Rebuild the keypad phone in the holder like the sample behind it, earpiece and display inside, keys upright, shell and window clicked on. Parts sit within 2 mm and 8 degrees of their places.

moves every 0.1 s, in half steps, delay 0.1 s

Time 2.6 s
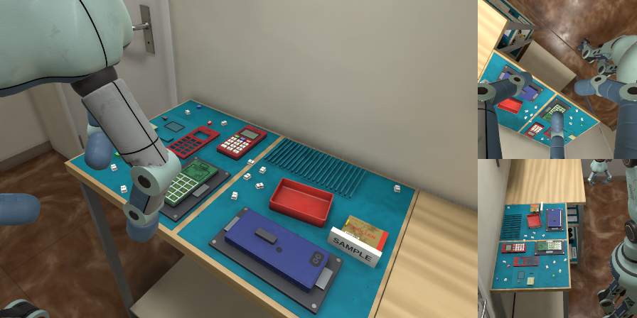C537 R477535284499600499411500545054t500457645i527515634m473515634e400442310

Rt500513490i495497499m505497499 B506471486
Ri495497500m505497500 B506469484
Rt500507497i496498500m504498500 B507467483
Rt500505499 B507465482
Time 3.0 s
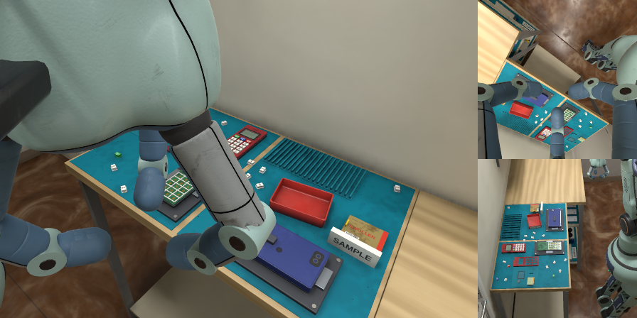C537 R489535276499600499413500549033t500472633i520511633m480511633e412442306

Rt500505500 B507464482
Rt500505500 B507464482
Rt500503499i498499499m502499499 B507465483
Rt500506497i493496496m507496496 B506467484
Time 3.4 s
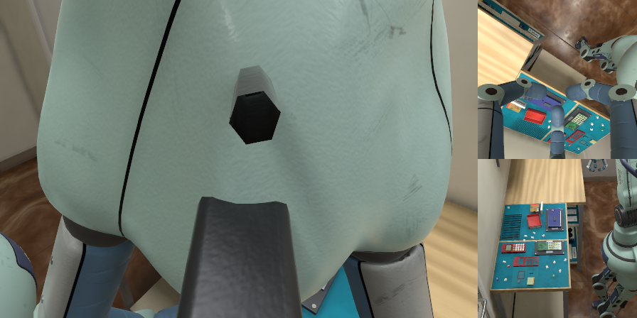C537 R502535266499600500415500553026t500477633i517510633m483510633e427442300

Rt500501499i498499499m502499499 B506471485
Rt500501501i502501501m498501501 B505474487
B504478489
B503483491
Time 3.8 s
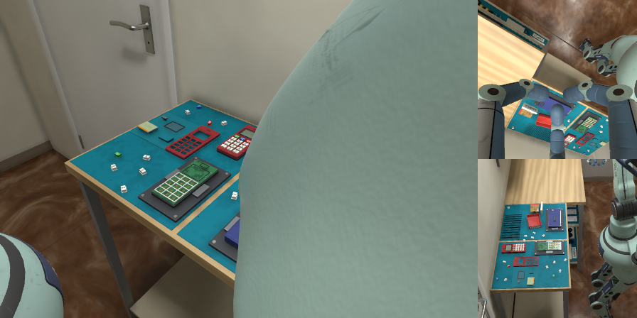C537 R513535257499600500418500557021t500480632i515509632m485509632e439442294

B503488494
B502493497
hold
hold
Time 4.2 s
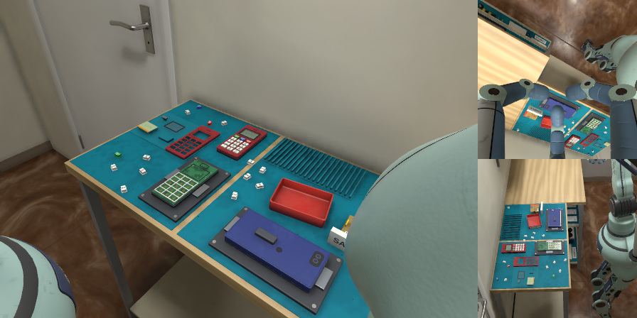C537 R516535253499600500419499558024t500480633i517510632m483510632e445442291

hold
hold
hold
R497504514500498500500
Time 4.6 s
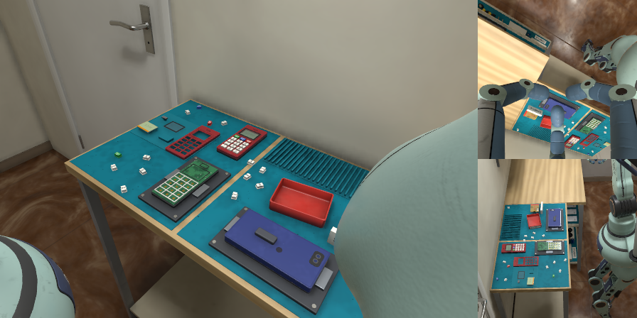C537 R516535253499600500419500558024t500480633i517510632m483510632e445442291

R489510529500496500500
R479518556500492500500
R470526580500488500500
R467530595500484500500
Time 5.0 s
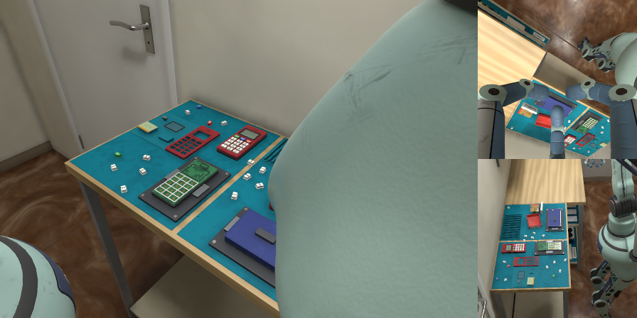C537 R513538262499600499416500554024t500480633i517510632m483510632e442441294

R464532603502484500500
R462534607502484500500
R462534605502484500500
R462534605502484500500
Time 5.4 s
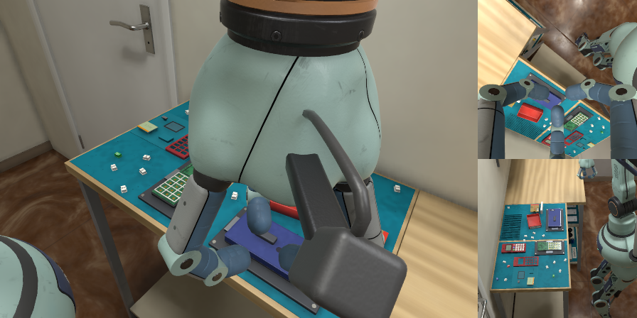C537 R505545285499600499410500544024t500480633i517510632m483510632e433440300

R464534605502484500500
R464534605502484500500
R462536607502484500500
R462536607502484500500
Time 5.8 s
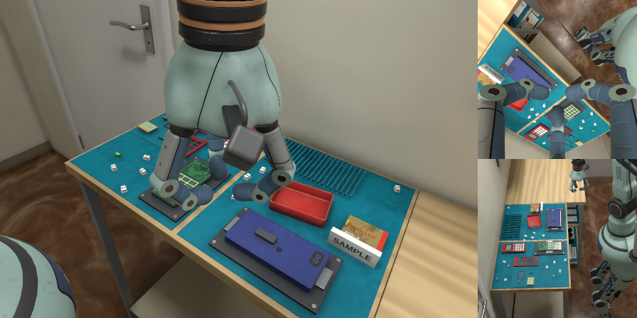C537 R497553308500600499405500532024t500480633i517510632m483510632e428439302

R462536607502482502500
R462536607504482502500
R464534607504484500500
R464534607502484500500
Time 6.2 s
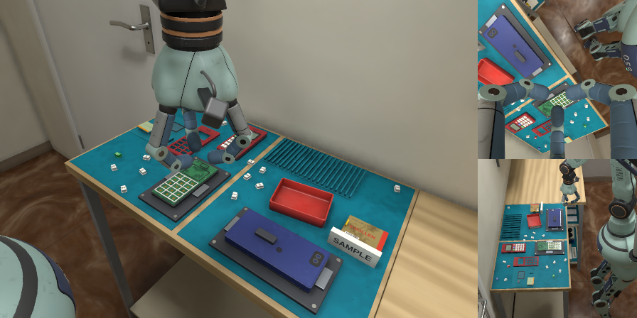C537 R489561331500600499402500520024t500480633i517510632m483510632e430440305

R461536609502484500500
R461536609504484500500
R462536607504484502500
R464536605502484502500
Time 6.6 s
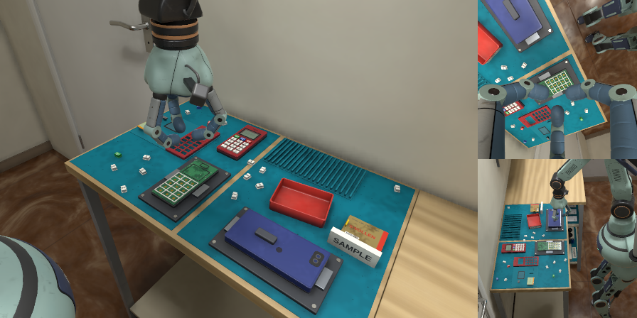C537 R480568354500600499400500507024t500480633i517510632m483510632e436442313

R464536607502484500500
R463536609502484500500
R464536607502484500500
R464536607502484500500
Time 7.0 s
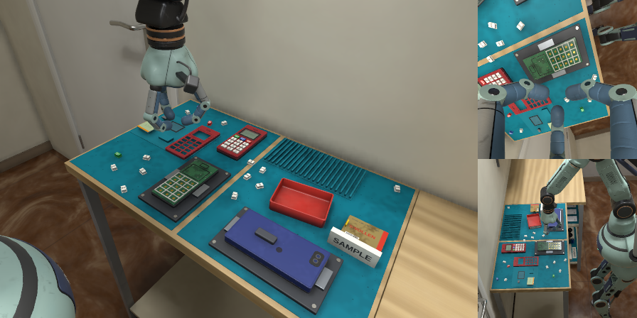C537 R472576377500600499400500495024t500480633i517510632m483510632e441448328

R464536607502484502500
R462538607502482502500
R462538607502482500500
R464536607504484500500
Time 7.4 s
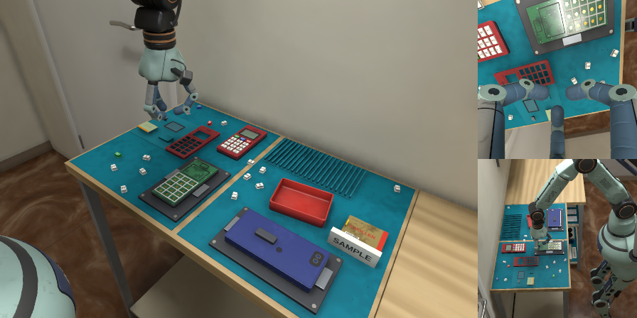C537 R464584400500600499402500482024t500480633i517510632m483510632e442456345

R463536609504484500500
R463538609502484500500
R464538607502484500500
R464536605502484500500
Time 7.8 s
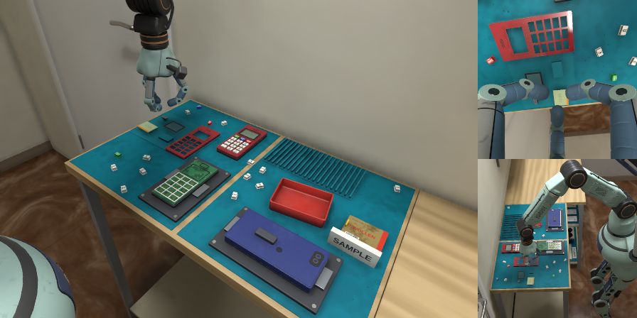C537 R456592423500600499405500470024t500480633i517510632m483510632e440469361

R466536599502484500500
R472536584502486500500
R480536562502490500500
R491530535
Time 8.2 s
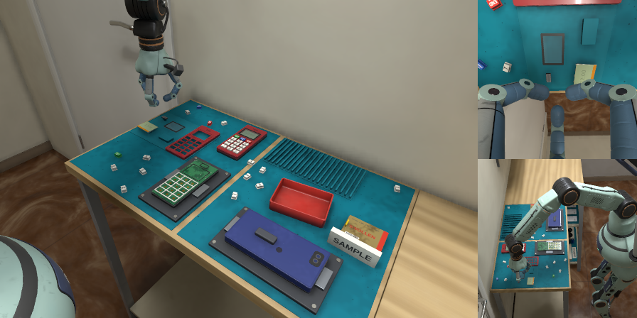C537 R449599443500600499409500460024t500480633i517510632m483510632e436485374

R497522514502498500500
R500510504
hold
hold
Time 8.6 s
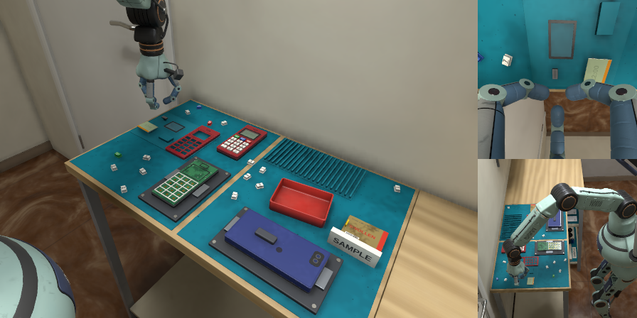C537 R448603446500600500409500458024t500480633i517510632m483510632e436490377

R504516500
R508530499
R508532499
R508528499
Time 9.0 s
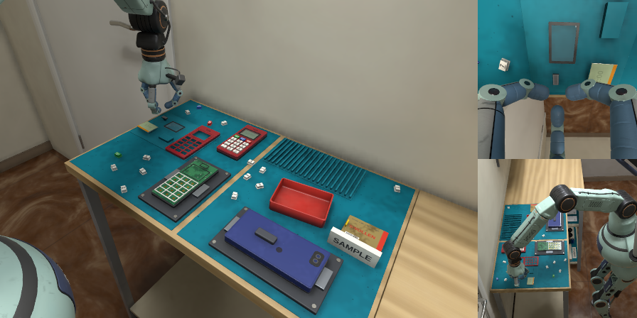C537 R449607446500600500409500458024t500480633i517510632m483510632e436493378

R506526499
R504522500
R502516500
R502512500t500505500i496497500m504497500
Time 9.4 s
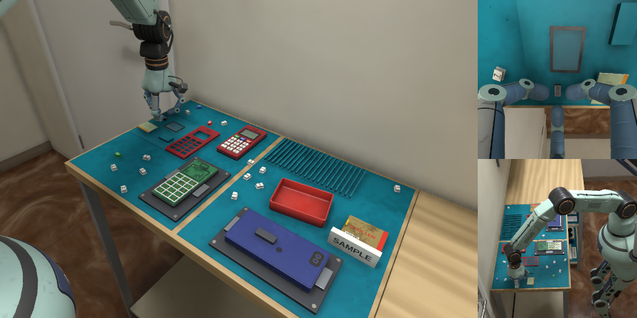C537 R450612446500600500409500458024t500480633i517510632m483510632e437496379

R502506500
Rt500505500i496498500m504497500
Rt500504500i495498500m505498500
Rt500504500i496498500m504498500
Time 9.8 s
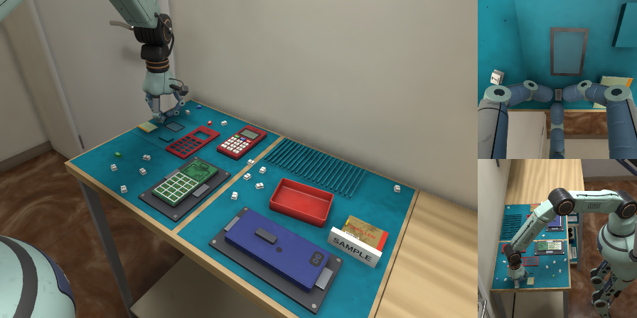C537 R450614446500600500409500458015t500485633i514508633m486507633e438497380

Rt500500499i498499499m502499499
Rt500502499i497498498m504498498
Rt500501499i498499499m502499499
R500498500t500503499i497498498m503498498
